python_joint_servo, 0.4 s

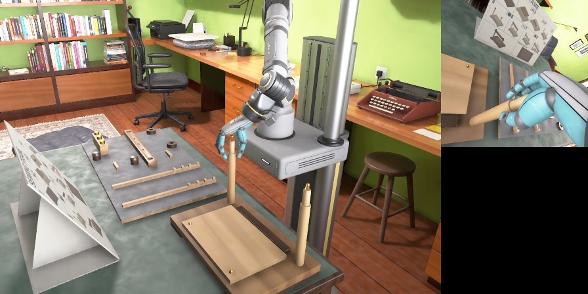R joints -19 7 33 120 -48 60 111, 366 209 188, 0 1 -100, 84 -55 -1, 23, tips 13 22 104, 20 58 106, 4 58 105. Torso joints 592. Base. Camera 829 972 620, -44 -79 -42, -87 49 0
arm.servo_j([-0.327, 0.115, 0.571, 2.097, -0.830, 1.054, 1.942])
arm.gripper.move(0.023)
arm.move_thumb(0.013, 0.022, 0.104)
arm.move_index(0.020, 0.058, 0.106)
arm.move_middle(0.004, 0.058, 0.105)
torso.move(0.592)
base.move(0.000, 0.000, 0.000)

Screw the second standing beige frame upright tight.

arm.servo_j([-0.342, -0.150, 0.296, 2.364, -0.439, 0.337, 0.690])
arm.gripper.move(0.027)
arm.move_thumb(0.013, 0.020, 0.104)
arm.move_index(0.020, 0.060, 0.105)
arm.move_middle(0.005, 0.059, 0.105)
